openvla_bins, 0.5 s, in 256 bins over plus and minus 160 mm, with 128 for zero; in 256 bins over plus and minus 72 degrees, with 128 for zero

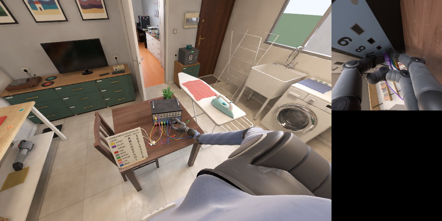R 45 122 1208, -83 -35 44, -30 94 19, 0, tips 0 -15 168, 15 9 175, -15 -25 119. Base. Camera 1736, 0 -72 -69

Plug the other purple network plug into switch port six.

128 130 127 128 128 128 0 128 133 124 128 128 128 128 128 128 128 128 128
